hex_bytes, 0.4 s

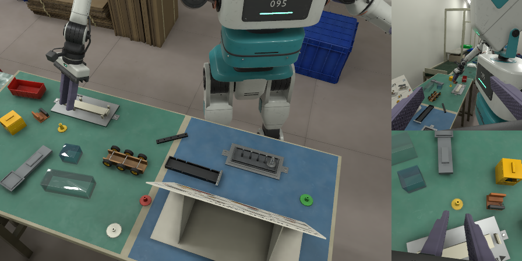R -444 885 795, -30 89 -33, -73 0 68, 30. L 500 500 783, -100 9 3, 1 -20 98, 128. Camera 982, 0 79 61, 100 -1 0

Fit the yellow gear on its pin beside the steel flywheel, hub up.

8807F89437DB7F883CC41800800800800800800000
